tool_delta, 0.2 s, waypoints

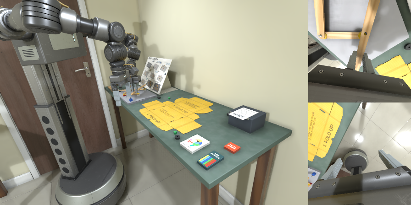R -168 261 716, 0 100 0, -24 0 -97, 110. L -189 389 1210, -1 100 1, 92 1 -38, 19. Base. Camera 1261, -4 38 92, 100 10 0

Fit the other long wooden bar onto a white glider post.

R500499500 L490508502500500500481 B500500500
